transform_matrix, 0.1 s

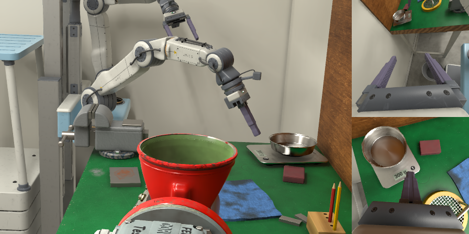R 811 -594 96, 49 -20 -85, -39 -92 0, 0. L 595 -23 287, 39 -64 -66, -92 -28 -27, 80. Camera 552 -2272 596, 1 96 -27, 100 0 4
right matrix: 0.782 -0.385 0.489 0.811 -0.327 -0.923 -0.204 -0.594 0.530 0.000 -0.848 0.096; gripper: 0.000
left matrix: 0.012 -0.919 0.393 0.595 -0.712 -0.284 -0.642 -0.023 0.702 -0.272 -0.658 0.287; gripper: 0.080

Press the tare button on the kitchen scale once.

right matrix: 0.787 -0.385 0.482 0.832 -0.329 -0.923 -0.201 -0.610 0.522 0.000 -0.853 0.069
